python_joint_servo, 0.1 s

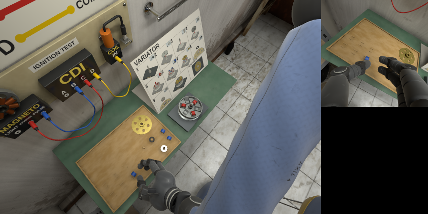R joints 116 -3 -118 120 -70 -27 -82, 680 163 91, 64 6 -77, 35 -91 21, 20, tips 0 -22 176, 15 21 178, -15 20 178. Torso joints 579. Base. Camera 643 140 750, 22 -32 -92, -77 -64 4
arm.servo_j([2.026, -0.061, -2.058, 2.091, -1.217, -0.475, -1.439])
arm.gripper.move(0.020)
arm.move_thumb(0.000, -0.022, 0.176)
arm.move_index(0.015, 0.021, 0.178)
arm.move_middle(-0.015, 0.020, 0.178)
torso.move(0.579)
base.move(0.000, 0.000, 0.000)

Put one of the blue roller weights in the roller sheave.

arm.servo_j([2.017, -0.138, -2.059, 2.041, -1.260, -0.446, -1.395])
arm.move_middle(-0.015, 0.021, 0.177)
base.move(0.000, 0.000, -0.001)
